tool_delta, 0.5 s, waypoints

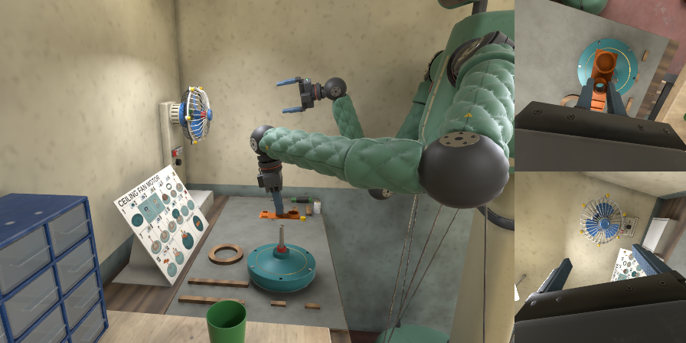R 103 56 1300, -97 17 19, 23 90 37, 110. L 66 359 867, 21 98 -1, -9 0 -100, 24. Base. Camera 1403, 0 27 96, 100 0 0

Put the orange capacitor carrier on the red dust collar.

R500500500 L506529506500500500476 B500500500
